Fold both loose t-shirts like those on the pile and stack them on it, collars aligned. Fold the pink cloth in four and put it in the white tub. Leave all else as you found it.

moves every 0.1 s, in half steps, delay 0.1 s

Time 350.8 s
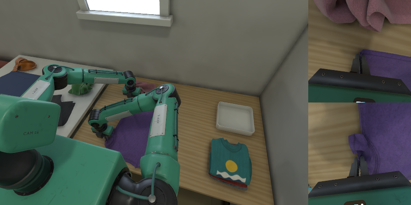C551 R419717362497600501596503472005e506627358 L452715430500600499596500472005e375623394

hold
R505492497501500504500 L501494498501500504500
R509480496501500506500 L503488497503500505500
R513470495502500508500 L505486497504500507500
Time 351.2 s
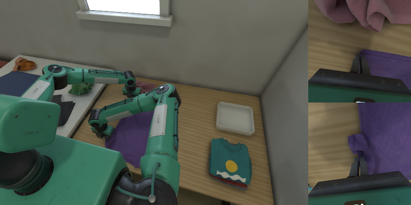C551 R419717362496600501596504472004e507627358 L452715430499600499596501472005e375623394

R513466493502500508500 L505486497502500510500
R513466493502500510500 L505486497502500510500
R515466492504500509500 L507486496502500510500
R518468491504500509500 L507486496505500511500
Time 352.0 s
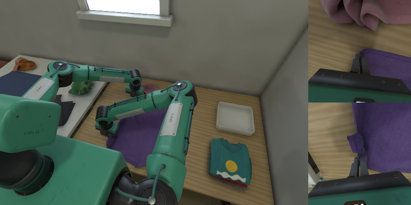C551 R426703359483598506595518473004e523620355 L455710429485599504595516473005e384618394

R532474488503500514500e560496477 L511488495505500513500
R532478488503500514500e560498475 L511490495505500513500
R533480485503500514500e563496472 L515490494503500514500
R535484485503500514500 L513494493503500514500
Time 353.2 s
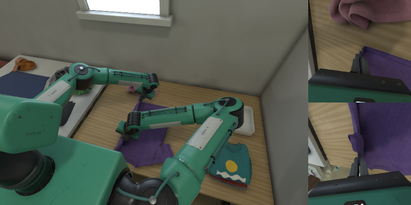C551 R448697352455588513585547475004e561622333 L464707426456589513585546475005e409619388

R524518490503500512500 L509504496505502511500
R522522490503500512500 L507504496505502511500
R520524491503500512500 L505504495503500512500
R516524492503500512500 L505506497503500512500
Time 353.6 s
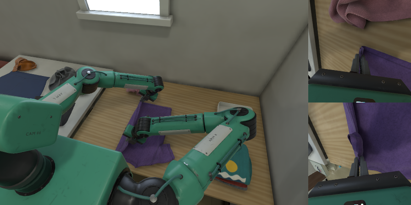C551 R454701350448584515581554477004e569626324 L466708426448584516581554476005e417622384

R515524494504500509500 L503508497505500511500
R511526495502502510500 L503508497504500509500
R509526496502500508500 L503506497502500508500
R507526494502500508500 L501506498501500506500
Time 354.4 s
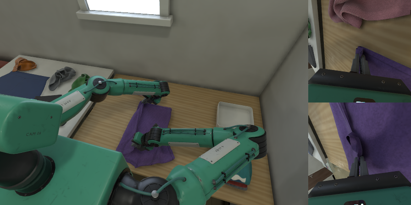C551 R460711348438577518574564479004e575635312 L469712425438576518573565479005e427629377

hold
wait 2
R496498499
R494498500 L495498497
hold
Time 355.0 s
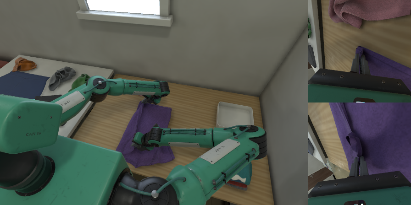C551 R459712348438576518573565479004e575635312 L469712425438576518573564479005e427629377

L496498499
hold
hold
hold
R497496497500500498510 L498496499500500500505
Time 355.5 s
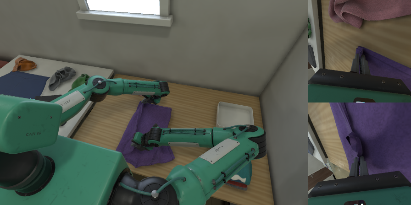C551 R459712348438576518573565479004e575635312 L468712425438576519573564479005e427629378

R497496497500500498515 L499496496498500500514
R498494499e496488509 L499496496
R500494498500500500509 L499496496500500500510
L500496498
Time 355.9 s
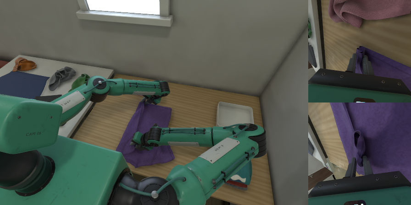C551 R459711348438577518574564479027e575634313 L468711425438576518573565478028e427629377

R501498498 L501496498
R505498497 L507496496
R509498494 L511496493
R516498490 L518496491
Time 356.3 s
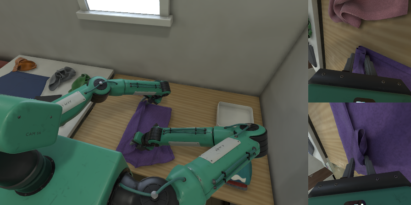C551 R460710347438577518574564478028e575633313 L470711425438576518573565478029e428629377

R522498488 L525496492
R526498487 L528496489
R525500485 L526496489
R526500487 L518496491
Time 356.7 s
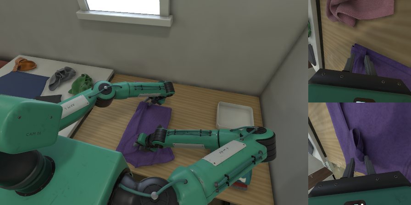C551 R466710345438577518574564478028e579631308 L476711423438576518573565478029e434632372

R526498489500500498500 L513496493500500498500
R525490492498500492500 L503490495498500490500e485498514
R523482492497500486503 L497482497496500484500
R521472495496500483500e502456508 L491470498495500481500
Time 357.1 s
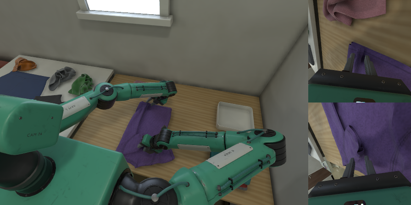C551 R472709343441579517576562478030e582627304 L479709422441579517576561478029e436633370

R521462493496500483500 L494462493495500479503
R523456494496500483500 L496456491495500479500
R524454496494500483500 L495454489493500479500
R524458498494500483500 L493456489493500479500
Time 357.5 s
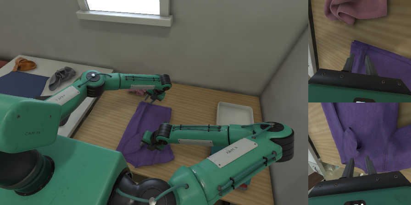C551 R477701342451586515583551476031e583618304 L478702421454588514584548475032e423624381

R522466498496500483500 L494464491493498481500
R514480497 L496478493
L497490497499500496500
hold
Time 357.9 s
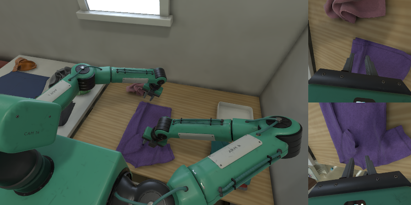C551 R481695342460591512587542474031e583610304 L478695419463593510589538474032e413618387

hold
hold
hold
R498498500
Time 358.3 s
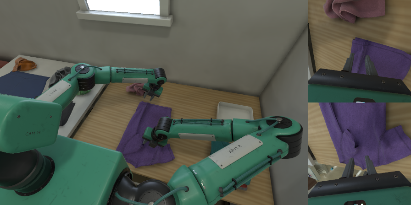C551 R481696342459591512587542474031e583610304 L478695420464593510589538474032e412618387

hold
hold
hold
R513492501499500494500 L494488493499500494500e487490505
R531482507498500490503 L486476487497500488503e465480515
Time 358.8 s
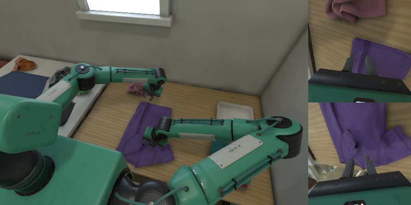C551 R481695342459591512587542474031e583610304 L478695420464593510589538474032e412618387

R543478514498500490500 L477468481497500486500
R548480519498500490500 L472470478496500484500
R554482526498500490500e509470477 L467474475494500485500
R558482533498500490500 L464472472495500487500
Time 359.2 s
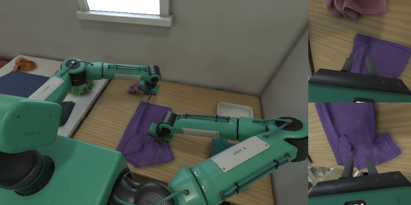C551 R490692345466593510589536474034e585605299 L474690416473596508592528473035e401613391

R557482539498500490500 L461474469495500487500
R558482541498500490503 L458476465497500486500
R556484544497500488500e501496496 L458478463497498486503e430488507
R553486546497500488500e492486510 L458478463494498485500e430490507
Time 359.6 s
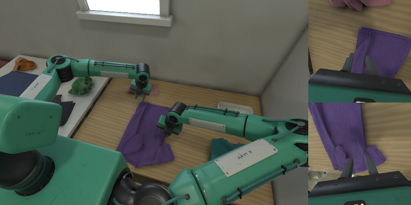C551 R503688353472596508592529473037e586600295 L466685410483598505594518472035e386611394

R545490546498500490500e490482519 L462482462494500485500e438496499
R541490549498500490500 L465486461495500487500
R533494547498500490500 L471490460495500487500
R524494546498500490500 L478494460495500487500
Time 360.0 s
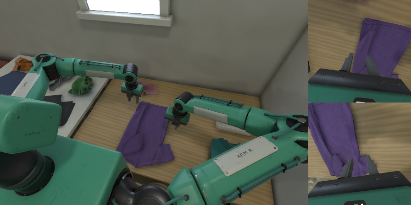C551 R514686363479598506594522472037e585598297 L458681402494600502596507472038e371609395

R518496545498500490500 L482496461498500490500
R511500543500500492500 L486498460499500494500
R509502543500500492500e476494543 L492500459499500494500
R507504544498500492500e476494543 L494500458499500494500
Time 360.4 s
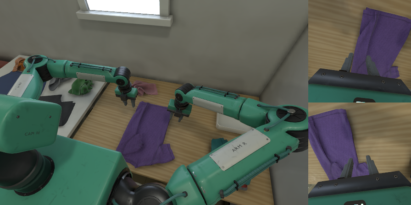C551 R519686373485599504595515472037e582597304 L455680394501600500596499472038e363610395

R505504544498500492500e474496544 L495498456497500495500
R503508543499500494500 L497498455497500495500
R499508544500500494500 L499498455
R497510544500500494500 L500498452499500496500
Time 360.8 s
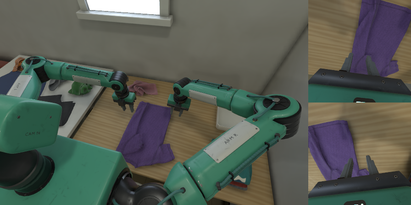C551 R520687383490599502595510472037e577596313 L454680385505600498596494472038e360611394

R495512545498500492500 L504500451499500494500e502500501
R491516546498500492500 L506500451499500494500
R486516549500500494500 L508498451499500494500
R484518550500500494500 L510498448499500494500
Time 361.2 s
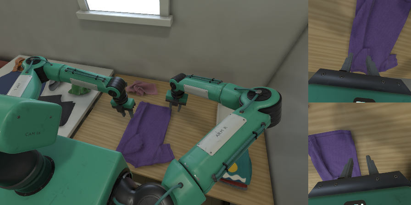C551 R519690393495600501596505472037e570598322 L455680375509600497596491472038e361611394

R479520549499500494500 L513498447499500494500
R476520545499500494500e449512552 L516500449
R484512527e465504534 L509500469498500499500
R494500510501500498500e485502514 L503498487
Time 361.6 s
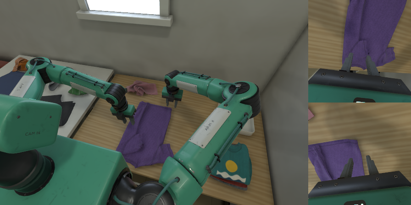C551 R516695403499600499596501472037e561601332 L458680364512599497595487472038e365613395

Re499508502 L499496496500500498500
hold
hold
hold
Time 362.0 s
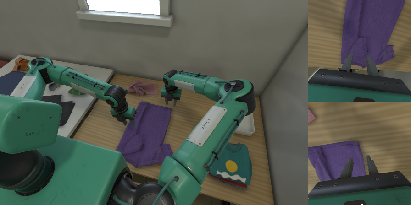C551 R515696405500600500596500472037e560601334 L458680362513599496595486472038e365613395

R498498499
R500498498 L500500498
L502500500
hold
hold
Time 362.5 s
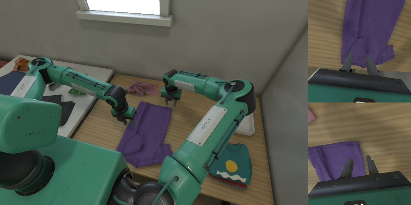C551 R515696405500600500596500472037e560601333 L459681363513599496595486472038e365613395

hold
R498500500 L529502482
R499502502 L560504466
R499504502 L573508461502500501500
R499506502 L567510464e587504494
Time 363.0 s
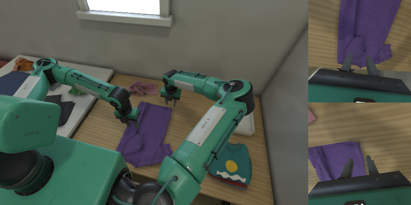C551 R515696405500600500596500472037e560601334 L465681359513599496595486472038e373615395

R497506503 L563510463
R497506503 L560510466500500500500
R496508501 L556514467
R497506503 L554514470
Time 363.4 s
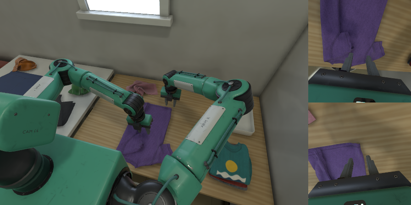C551 R515698406500600500596500472037e559602335 L479684352512599496595488472038e391616393

R497508503 L552516470
R497508503 L548518471502500500503e560510483
R496508501 L545518474
R496508501 L543518475500500500500
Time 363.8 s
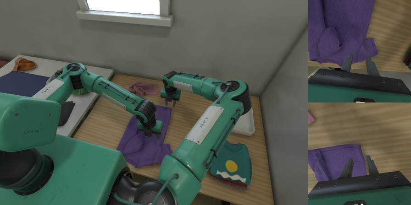C551 R515700407500600500596500472037e558604336 L491688346511599497595488472041e404619390

R497508503 L539518476
R496510501 L535522477500500500500
R496510501 L534522479
R497510503 L531520482502500501500
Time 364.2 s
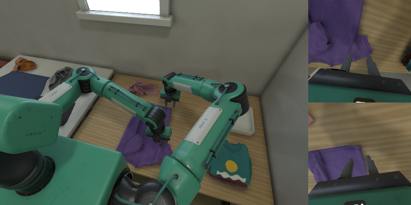C551 R514702408500600500596500472037e557606336 L500692341511599497595489472041e414623386

R497512503 L527522483
R496510501 L522524482
R496512501 L521526484500502502500
R496514501e492508508 L521528486501500506500e532510480
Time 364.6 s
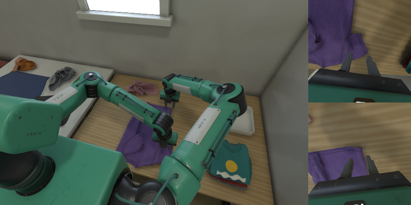C551 R514705409500600500596500472037e557608337 L507698337510600498596490472041e421626381

R498514500 L519532485502500508500
R498514500 L515534486502500508500
R498516499 L510534489503500505500
R498514499 L507532494503500505500
